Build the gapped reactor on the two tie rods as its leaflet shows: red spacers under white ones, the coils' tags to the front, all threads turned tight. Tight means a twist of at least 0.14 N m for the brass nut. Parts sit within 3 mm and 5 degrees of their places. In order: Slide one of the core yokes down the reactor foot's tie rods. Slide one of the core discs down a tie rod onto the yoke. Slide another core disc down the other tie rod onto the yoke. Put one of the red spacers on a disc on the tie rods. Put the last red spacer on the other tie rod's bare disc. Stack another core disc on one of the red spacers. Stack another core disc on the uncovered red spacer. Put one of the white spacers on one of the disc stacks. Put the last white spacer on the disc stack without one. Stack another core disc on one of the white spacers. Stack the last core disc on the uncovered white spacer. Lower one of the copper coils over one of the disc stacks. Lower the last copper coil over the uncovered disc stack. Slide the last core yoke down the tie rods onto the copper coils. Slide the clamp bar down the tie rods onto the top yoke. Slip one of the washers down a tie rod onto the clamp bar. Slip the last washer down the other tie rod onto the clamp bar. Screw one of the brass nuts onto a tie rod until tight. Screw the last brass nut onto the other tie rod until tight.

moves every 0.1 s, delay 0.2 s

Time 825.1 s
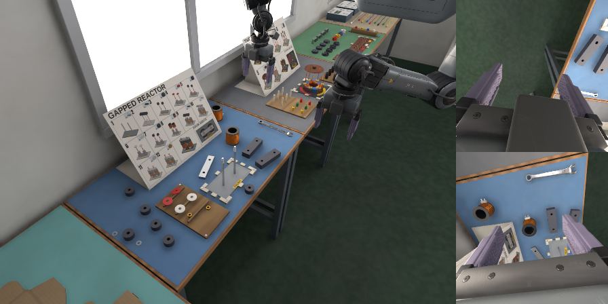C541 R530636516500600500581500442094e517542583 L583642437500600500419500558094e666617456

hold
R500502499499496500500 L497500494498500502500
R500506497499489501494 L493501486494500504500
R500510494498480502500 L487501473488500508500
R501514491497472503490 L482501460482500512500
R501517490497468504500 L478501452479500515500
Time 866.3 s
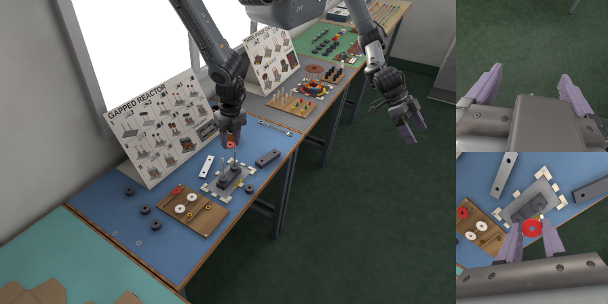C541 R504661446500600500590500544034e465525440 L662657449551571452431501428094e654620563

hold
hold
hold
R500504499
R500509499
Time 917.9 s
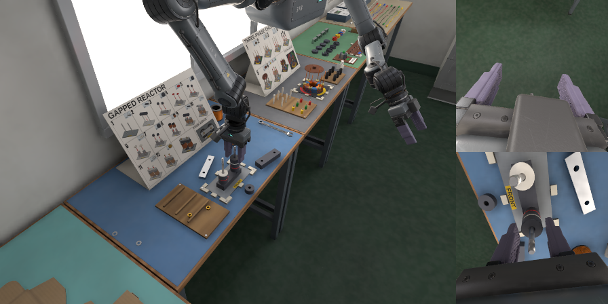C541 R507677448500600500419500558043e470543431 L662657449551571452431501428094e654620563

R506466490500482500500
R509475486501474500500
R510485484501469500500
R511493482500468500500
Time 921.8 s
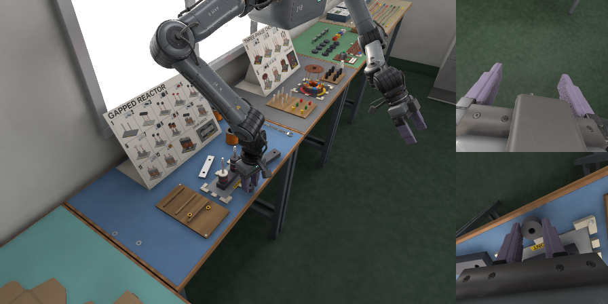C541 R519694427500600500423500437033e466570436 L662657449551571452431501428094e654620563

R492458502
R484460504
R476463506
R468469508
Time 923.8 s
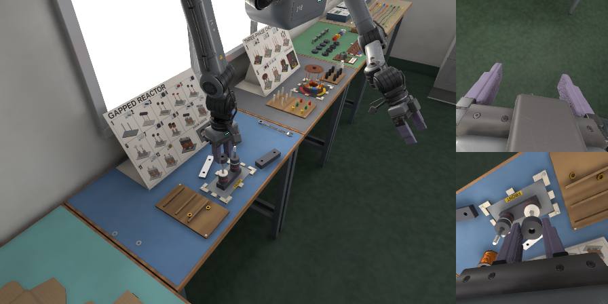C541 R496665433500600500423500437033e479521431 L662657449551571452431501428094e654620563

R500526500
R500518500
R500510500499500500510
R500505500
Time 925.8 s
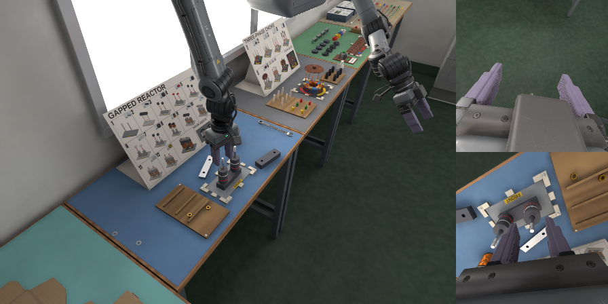C541 R496667433500600499423500437043e474524429 L662645449551571452431501428094e655608563

R500480499e500480500 L500480500e500480500
R500480500e500480500 L500480500e500480500
R500481500e500481500 L500481500e500480500
R500482500e499482500 L500481500e500480500
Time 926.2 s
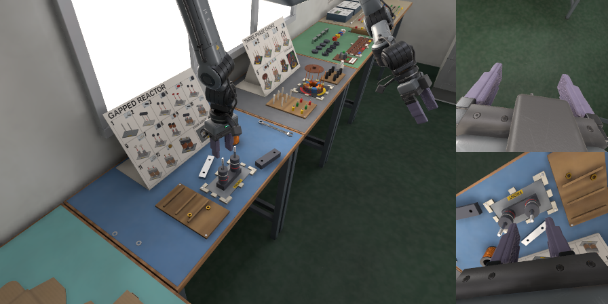C541 R496657433500600499423500437043e474515429 L662635449551571452431501428094e655599563

R500481500e499481500 L500481500e500480500
R500480500e500480500 L500480500e500480500
R500479500e500479500 L500480500e500480500
R500481500e500481500 L500482500e500480500
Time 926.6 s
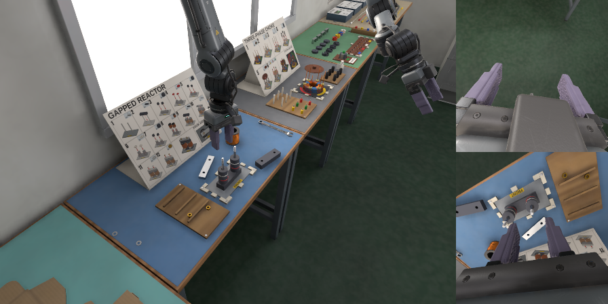C541 R496648433500600499423500437043e474506429 L662626449551571452431501428094e655590563

R500486500e498486500 L500486500e499481500
R500492500e498493500 L500491500e499487500
hold
hold
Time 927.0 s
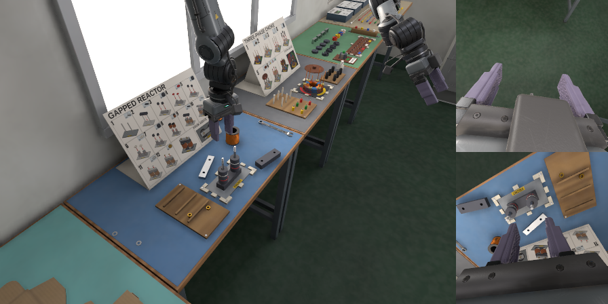C541 R496641433500600499423500437043e474498429 L662619449551571452431500428094e654582563

hold
R500499500
hold
R500500504
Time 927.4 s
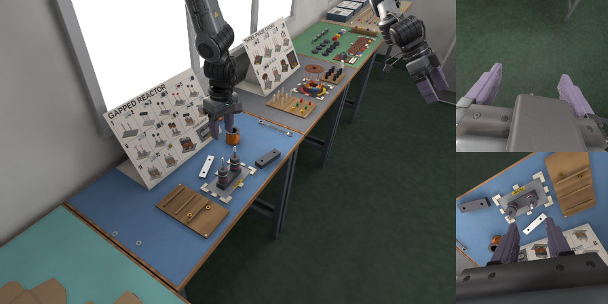C541 R496640433500600499423500437043e473498429 L662618449551571452431500428094e654580563

R499500512500499500500
R498501523500498500504
R497501535500498500500
R496501546500497500507
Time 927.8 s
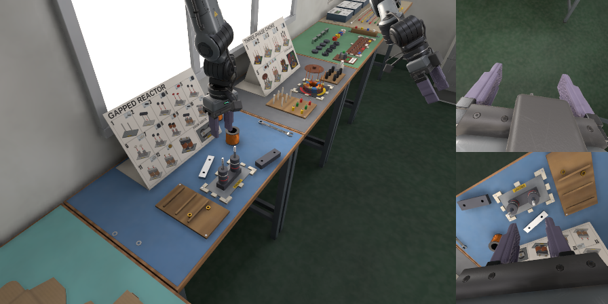C541 R496640437500600499423500436043e473498429 L662618449551571452431501428094e654580563

R495502551500497500500
R495502551500497500503
R496502551501497500500 L500500500
R496502552501497500503
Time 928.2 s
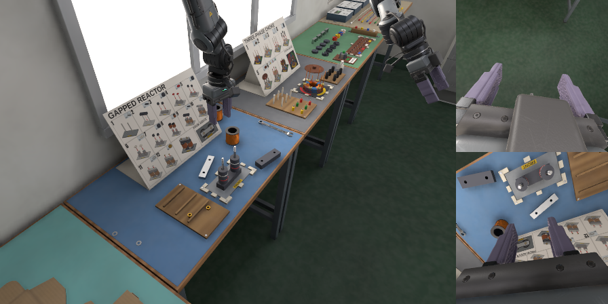C541 R494641457500600499426500433053e472501430 L662618449551571452431501428094e654580563

R496502552500497500500
R495502551500497500503
R495502551500497500500
R496502552500496500503
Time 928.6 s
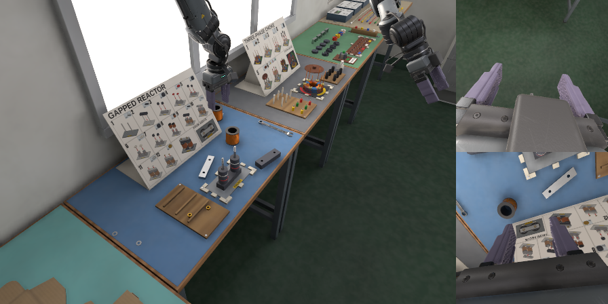C541 R493642480500600500430500429059e467512433 L662618449551571452431500428094e654580563

R496502552500496500500
R496502551499497499503
R496502551499497500500
R495502552500497500503
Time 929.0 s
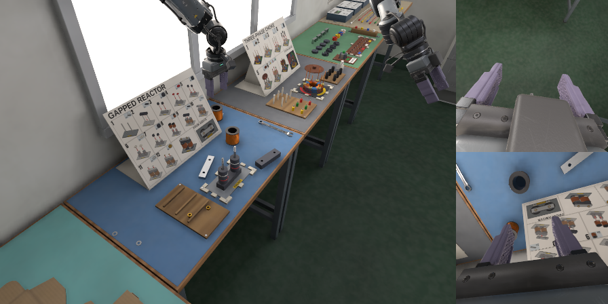C541 R491642503500600501433500425065e458529444 L662618449551571452431500428094e654580563

R496503551500497500500
R496508549500496500500
R496518544500497500500
R497529534499498500500
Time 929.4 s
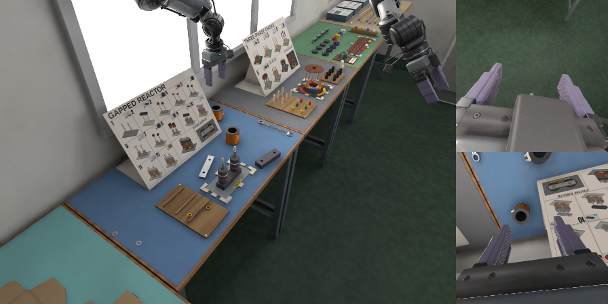C541 R489644526500600501437501422068e451544466 L662618449551571452431500428094e654580563

R499541521
R500548510501499500503
R500548502
R500542499
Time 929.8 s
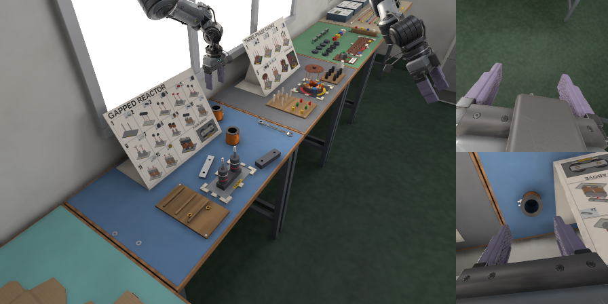C541 R488656539500600500439500421068e451555482 L662618449551571452431501428094e654580563

R500530499
R500518499
R500508499500500500500
hold
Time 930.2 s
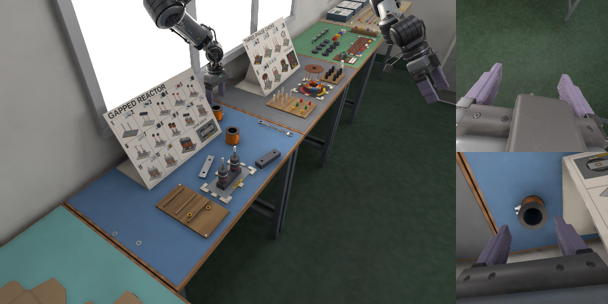C541 R488675540500600501440500420071e455562485 L662618449551571452431501428094e654580563

hold
hold
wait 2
R499509500
R499519500
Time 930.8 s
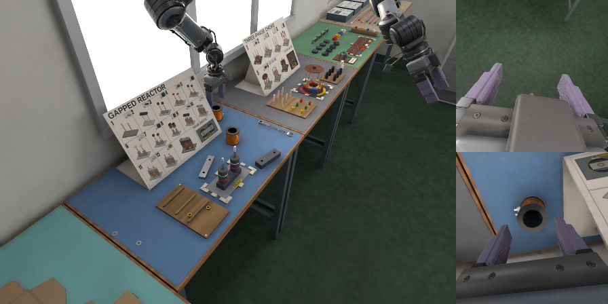C541 R488676540500600500440500420071e456563485 L662618449551571452431501428094e654580563

R500524500
R500525500
R500520500
R500512500500501500480
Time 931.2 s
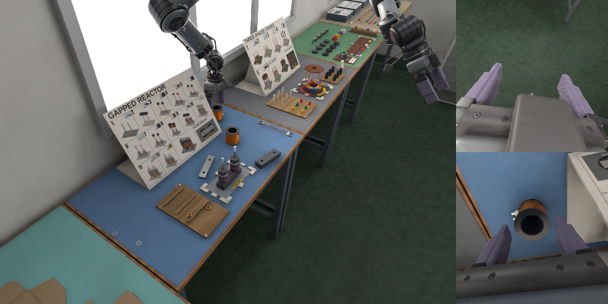C541 R488685540500600500440500420071e458566487 L662618449551571452431501428094e654580563

R500506500
hold
hold
hold
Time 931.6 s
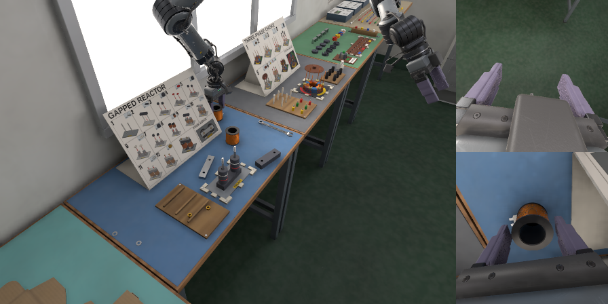C541 R488690540500600500439500421071e460569489 L662618449551571452431501428094e654580563

hold
R500498500
R500490500500499500492
R500478501
R499465501
